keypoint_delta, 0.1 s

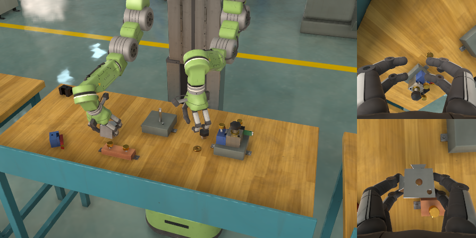R -304 926 1268, 15 90 41, 94 0 -34, 58, tips 19 -36 146, 18 37 147, -18 37 147, -18 -37 146. L 48 818 1125, 0 100 0, -38 0 92, 33, tips 18 25 131, 18 -25 130, -18 -25 130, -18 25 130. Base. Camera 991, -1 57 82, 100 2 0

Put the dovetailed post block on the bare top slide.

R492488514516511476483511473t500537486i500449477m500449477r500551477 L500500500498500503502500495t500500500i500501500m500501500r500499500 B500500500
